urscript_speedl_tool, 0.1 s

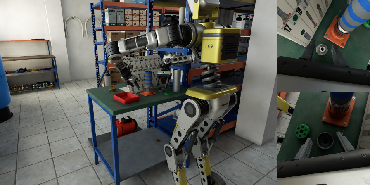R 175 377 1386, -29 81 -51, -87 0 50, 68. L -32 360 1302, 41 78 48, 76 0 -65, 46. Base. Camera 426, -1 30 95, 100 2 0

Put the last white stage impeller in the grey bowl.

speedl(in_tool([-0.040, 0.000, 0.054, 0.00, 0.00, 0.00]), a=5) # right
rq_move(97) # right
speedl(in_tool([0.000, 0.000, 0.000, 0.00, 0.00, 0.00]), a=5) # left
rq_move(148) # left
set_base([0.000, 0.000, 0.00])
